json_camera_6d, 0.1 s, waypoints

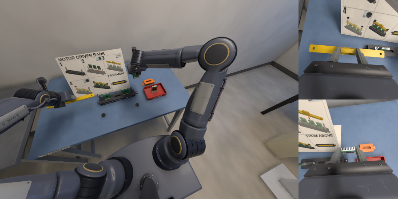R -97 -192 694, -20 -1 98, 94 -28 19, 47. L -474 -3 587, -20 1 98, 94 -28 19, 49. Base. Camera 646, 0 -56 -83
{"right": {"position": [-0.097, -0.192, 0.694], "rotation": [-0.269, -0.961, -0.069, 0.942, -0.277, 0.192], "gripper": 0.047}, "left": {"position": [-0.474, -0.003, 0.587], "rotation": [-0.281, -0.959, -0.050, 0.939, -0.285, 0.193], "gripper": 0.049}, "base": [0.000, 0.000, 0.000]}

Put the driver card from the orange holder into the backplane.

{"right": {"position": [-0.220, -0.122, 0.650], "rotation": [-0.268, -0.961, -0.072, 0.941, -0.277, 0.195], "gripper": 0.037}, "left": {"position": [-0.474, -0.003, 0.586], "rotation": [-0.280, -0.959, -0.047, 0.939, -0.284, 0.195], "gripper": 0.040}, "base": [0.000, 0.000, 0.000]}
